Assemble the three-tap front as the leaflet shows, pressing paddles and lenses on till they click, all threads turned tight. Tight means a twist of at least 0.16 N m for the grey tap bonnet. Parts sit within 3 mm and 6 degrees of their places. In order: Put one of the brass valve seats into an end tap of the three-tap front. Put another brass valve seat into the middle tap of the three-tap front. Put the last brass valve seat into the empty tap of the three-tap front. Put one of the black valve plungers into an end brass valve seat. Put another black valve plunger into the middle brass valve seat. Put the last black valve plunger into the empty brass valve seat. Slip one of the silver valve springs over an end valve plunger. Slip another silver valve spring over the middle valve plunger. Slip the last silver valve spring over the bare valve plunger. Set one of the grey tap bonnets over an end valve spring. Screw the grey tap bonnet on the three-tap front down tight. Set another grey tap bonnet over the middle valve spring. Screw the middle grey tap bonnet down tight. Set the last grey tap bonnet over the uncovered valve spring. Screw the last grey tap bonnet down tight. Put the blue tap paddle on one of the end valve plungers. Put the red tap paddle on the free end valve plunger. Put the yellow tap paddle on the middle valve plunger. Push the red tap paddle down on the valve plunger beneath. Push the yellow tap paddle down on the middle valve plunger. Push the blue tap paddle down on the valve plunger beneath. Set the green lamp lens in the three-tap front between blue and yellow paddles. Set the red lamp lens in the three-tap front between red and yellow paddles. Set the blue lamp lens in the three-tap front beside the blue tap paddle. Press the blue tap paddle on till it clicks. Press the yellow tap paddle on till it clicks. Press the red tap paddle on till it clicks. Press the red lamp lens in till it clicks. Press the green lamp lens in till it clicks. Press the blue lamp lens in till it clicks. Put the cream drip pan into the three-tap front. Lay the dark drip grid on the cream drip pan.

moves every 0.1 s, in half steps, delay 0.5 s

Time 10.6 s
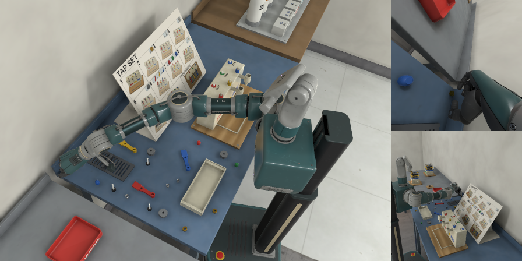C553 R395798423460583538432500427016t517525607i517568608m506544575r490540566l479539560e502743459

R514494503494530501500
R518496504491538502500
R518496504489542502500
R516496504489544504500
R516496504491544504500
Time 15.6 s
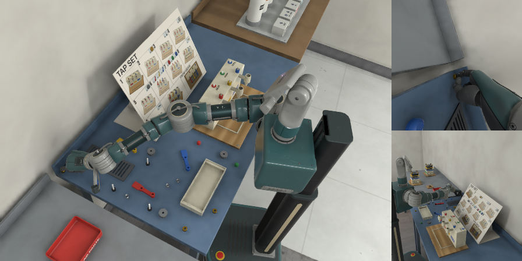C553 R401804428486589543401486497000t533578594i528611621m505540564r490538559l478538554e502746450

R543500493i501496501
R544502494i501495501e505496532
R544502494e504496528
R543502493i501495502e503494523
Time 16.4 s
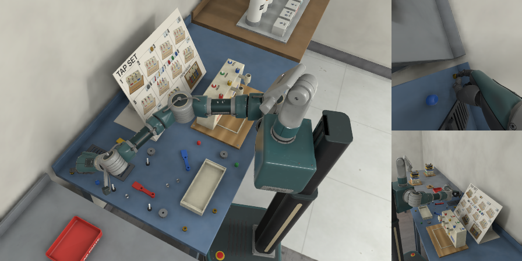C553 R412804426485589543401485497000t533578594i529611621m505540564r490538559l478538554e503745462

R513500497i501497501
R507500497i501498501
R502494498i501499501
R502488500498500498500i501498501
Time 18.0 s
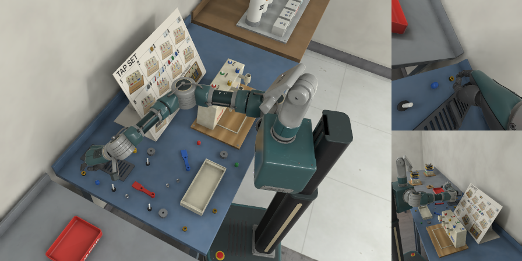C553 R422797425497598520400498496000t533578594i529609622m505540564r490538559l478538554e506742477

hold
Rt499494508i498500500
Rt497472524i494499501m500501503r500500501l500500501
Rt491442531i490497502m501501505r500500502
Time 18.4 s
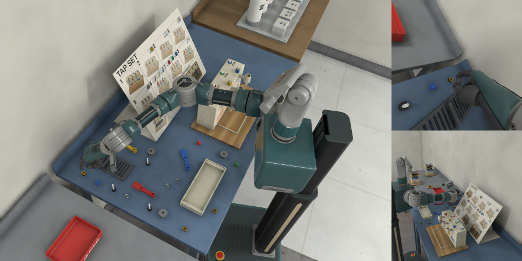C553 R422795425500599514400500497000t533578594i529609622m505540564r490538559l478538554e506742478

Rt487426521i491496502m501503508r500501505l501501503
Rt485437505i493497501m501502506
Rt490463496m500502505l501500502
Rr500501502l500500502
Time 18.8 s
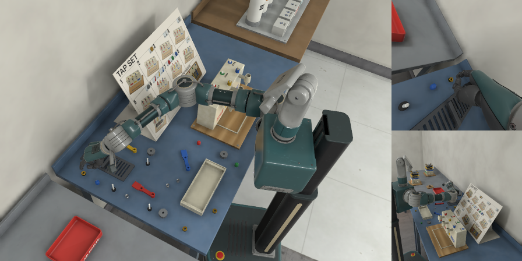C553 R422795425500599514400500496000t533575599i527610622m505540564r490538559l478538554e506742478

hold
Rt499504501i499493502r500501502l500501502
R493492496498500500500t500511501i500487502
R483484494496500499500t500515500i500484498
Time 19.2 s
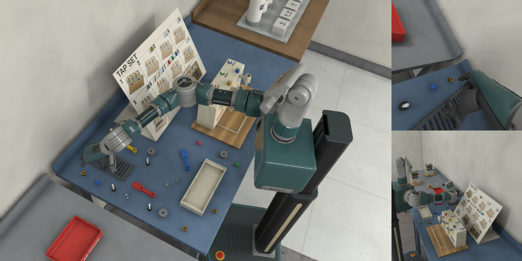C553 R422795425500599514400500496066t517493625i516606624m506543573r490539563l479538557e506742478

R467488491492500500500t500512497i500488495
R455500490487500501500t500510492i500490488e490502465
R447514490485500501500t501512484i501489485e488504454
R449520490488500499500t501510486i501489488e488510444
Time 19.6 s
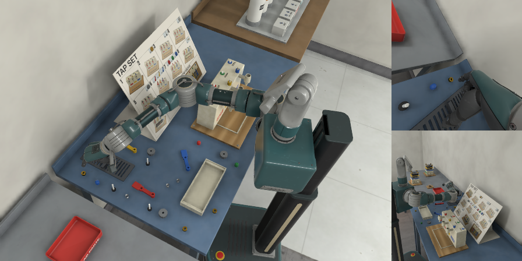C553 R422795425500599514400501496067t515491624i515602625m506543574r490540565l478539559e506742478

R461522491490500500500t500510490i501490494
R477520493494500501500t501511496i501492499
R491512496t500507498i501494498m500500499l501500499
R498504498500500502500t500499500i500499500m500501500l501500500
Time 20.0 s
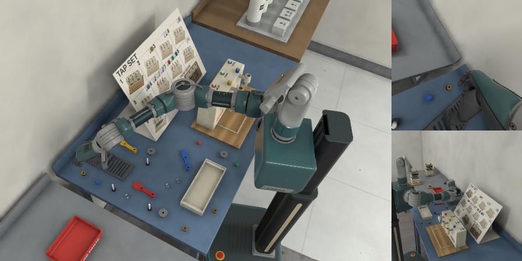C553 R414794423500600506400501496040t515508619i515583616m506543574r490540566l478539560e505741473

Rt500499500i500499500
Rt500501500i500500501m500500501
Rt500504500
Rt500508498i501492497m500500499r500500499l500500499
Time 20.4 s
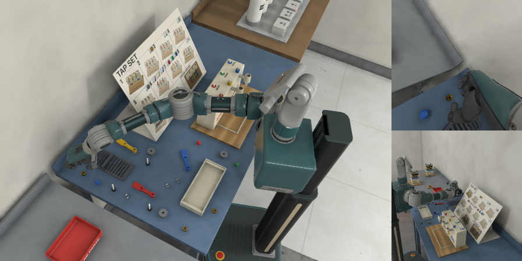C553 R406798422501600500400501496019t517522606i517570608m506543574r490540566l478539560e503743464

Rt501501500i500499500m500500499r500500501l499500500
R504506499i500502501m500500501l499500500
R504520499t500498501m500500501r500500501l500500501
R504534499l501500500
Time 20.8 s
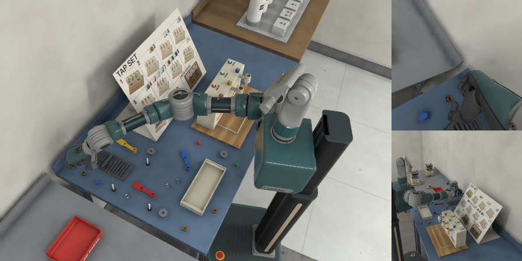C553 R406799422501600500400501496017t517524606i517569608m506544574r490540566l479539560e503744463

R502538498
R502534498
R502524498
R503514497
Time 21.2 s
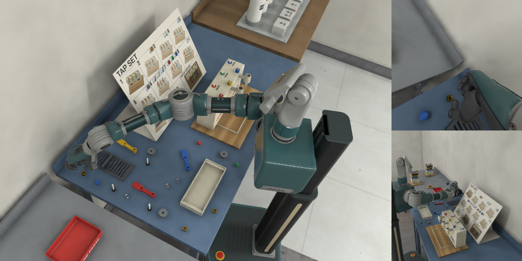C553 R406800422500600500400500496015t517525606i517568608m506543574r490540566l478539559e503744463

R502508498
R504506499
R504504499
hold
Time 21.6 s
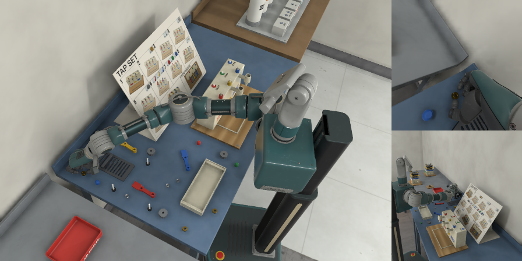C553 R406808422501600500400501496016t517526606i517569608m506544575r490540566l479539560e504749461

hold
R504498499i499500501
R504494499
hold
hold
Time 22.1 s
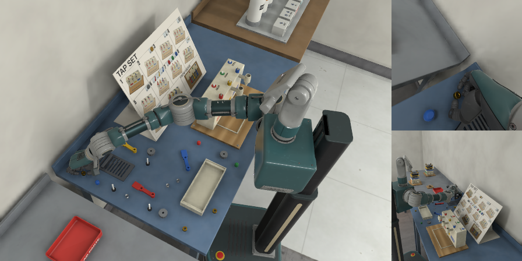C553 R406809422500600500400500496015t517526606i517569607m506544575r490540566l479539560e504749461

Rt500503500i500497500
Rt501505500i501494500
hold
Ri501494499
Rt500501500i501494500
Rt500501500
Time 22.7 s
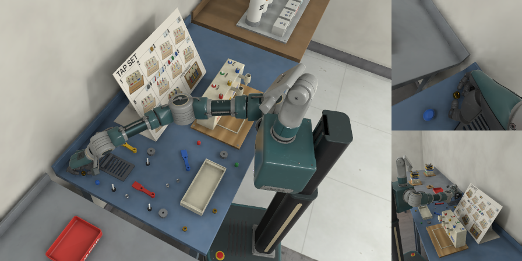C553 R406808422501600500400501496016t517526606i517569608m506544575r490540566l479539560e504749461

Ri500499500
Rt500501499i500499498m500500499r500500499l500500499
Rt500502498i500497497m500500497r500500497l500500497
hold
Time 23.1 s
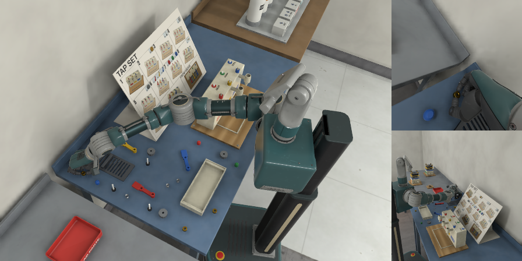C553 R406808422501600500400501496007t518531606i518562608m506543574r490540566l479539560e504749461

Rt500503499i501495499m500500497r500500497l501500497
Rm500500497r500500497
Rm500500497r500500497l500501498
R502496498m500500497r500500497l500500498
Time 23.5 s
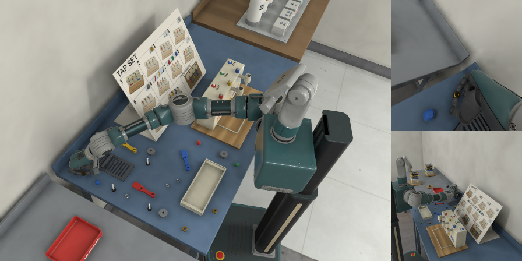C553 R406808422501600500400501496006t518531607i518560608m506544574r490540566l479539559e504749461

R504488499m500500497l500501498
R508474500
R520454504500496502500i501495497m500500497r499501498l500501499
R534438514500490500500e508472563
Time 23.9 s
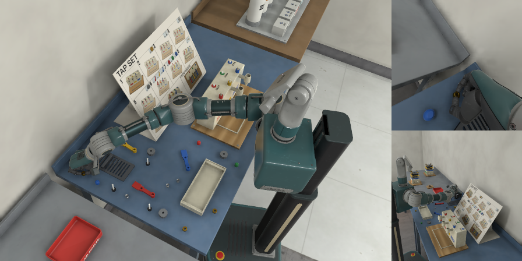C553 R406808422501600500400501496005t518532606i518560608m506544570r490540562l479539556e504749461

R556430525500482500500
R577432532500476500500m500501499r500502499l500501499
R590438539498474498500
R595446540498472498500
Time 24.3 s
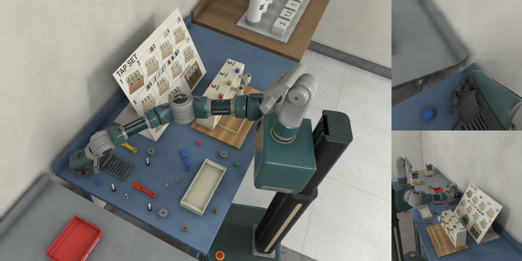C553 R406806422501600500400501496004t518532606i518560609m506544567r491540560l479540553e504748463

R599452541500470498500e556484597
R601458541500468498500e560482589
R601462541500468498500e563484582
R603466544498468498500e571492578
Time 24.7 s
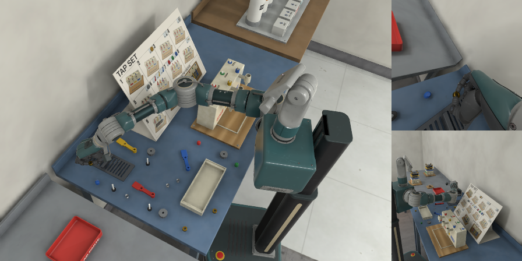C553 R420791428499600500402499483005t518532606i519560608m506544564r490541558l478541552e510742487

R603468544498466498500e576492573
R603468544498466498500e579488567
R603468542500464498500e582486562
R603468542500464498500
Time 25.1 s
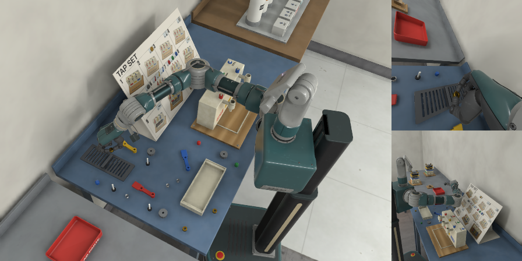C553 R440781437500600500408500462005t518532606i519560608m506545564r490542557l478542552e523738507

R603468542500464500500
R603470544498464498500
R603468544498466498500
R603468544498466498500
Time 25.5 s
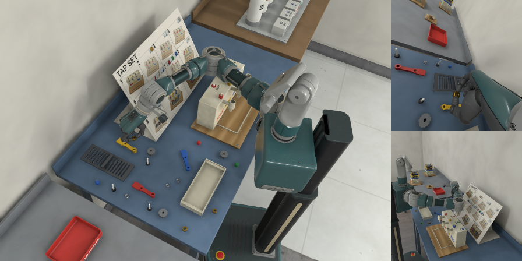C553 R462775447500600500419500441005t518532606i519560608m506545564r490542557l478542552e540736521

R603468542500464498500
R603468542500464500500
R603468544498466500500
R605470544498468498500
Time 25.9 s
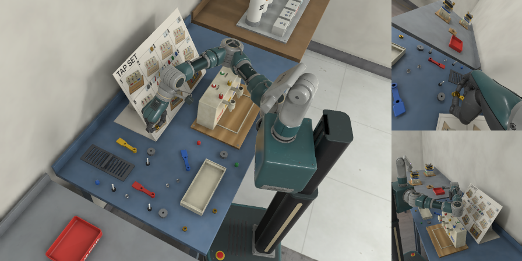C553 R481769455500600500434500425005t518532606i519560608m506545564r490542557l478542552e554734528

R603470544500468498500
R603472544500468498500
R605476544498468498500
R607482545498470498500e607488479
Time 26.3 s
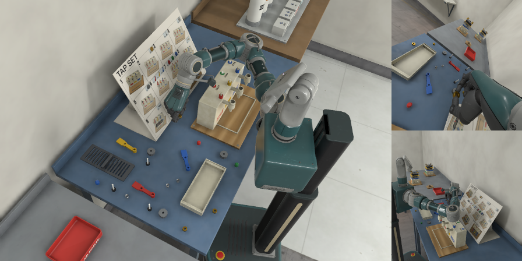C553 R505762465499600500458500409005t518532606i519560608m506545564r490542557l478542552e580730534

R607492545500472500500e608494469
R601504543500474500500e605500464
R584522536498478498500e590494463
R562536526498486498500e569496466
